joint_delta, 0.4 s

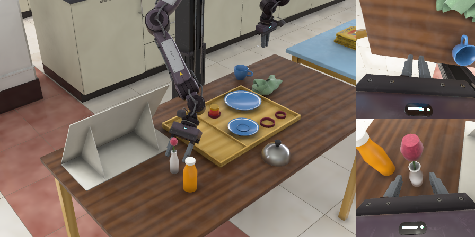R joints -14 48 -15 62 8 -49 105, 303 -696 62, 7 -75 -66, -100 -10 0, 62. L joints -3 57 -44 125 -76 -57 119, 207 226 145, 0 8 -100, -23 -97 -8, 12. Torso joints 926. Base. Camera 1028 -1697 1062, -48 68 -56, 82 58 -1

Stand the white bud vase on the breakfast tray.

R562478474400500556485500 B500500500
